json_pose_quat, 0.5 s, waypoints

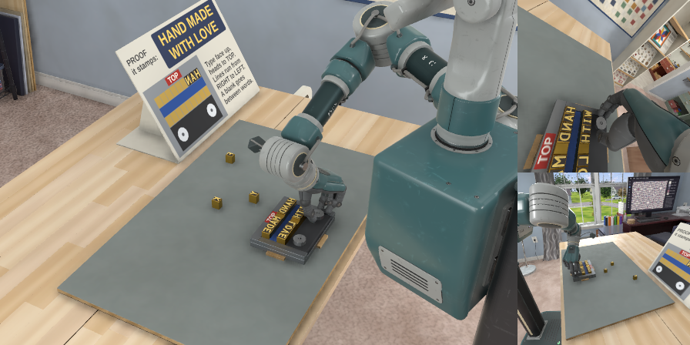R 377 -103 49, 0 -5 -100, -4 -100 5, 25, tips 9 27 123, 24 65 124, 7 70 126, -10 43 56, -22 42 51. Camera -283 707 885, 59 -57 -58, -70 -72 0
{"arm": {"position": [0.377, -0.103, 0.049], "rotation": [0.023, 1.000, -0.022, 0.000], "gripper": 0.025, "thumb": [0.009, 0.027, 0.123], "index": [0.024, 0.065, 0.124], "middle": [0.007, 0.070, 0.126], "ring": [-0.010, 0.043, 0.056], "little": [-0.022, 0.042, 0.051]}}

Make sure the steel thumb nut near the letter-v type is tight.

{"arm": {"position": [0.376, -0.103, 0.051], "rotation": [0.021, 0.946, 0.323, 0.009], "gripper": 0.028, "thumb": [0.015, 0.025, 0.124], "index": [0.024, 0.068, 0.125], "middle": [0.006, 0.069, 0.125], "ring": [-0.010, 0.041, 0.063], "little": [-0.021, 0.040, 0.057]}}
